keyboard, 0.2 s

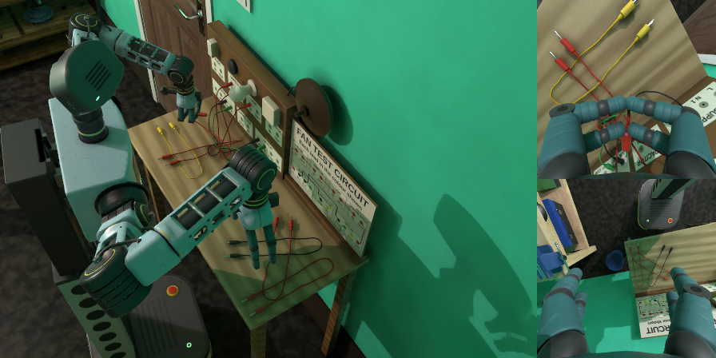R -15 945 619, 0 100 0, -36 0 93, 112, tips 19 -66 131, 19 66 131, -19 66 131, -19 -66 131. L -239 1259 1311, 6 99 11, 21 -12 97, 0, tips 19 6 109, 19 -6 109, -19 -8 109, -19 9 109. Base. Camera 1382, 1 77 63, 100 -2 0

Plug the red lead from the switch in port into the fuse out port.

L> a3 r15 w38 i1 q16 l1
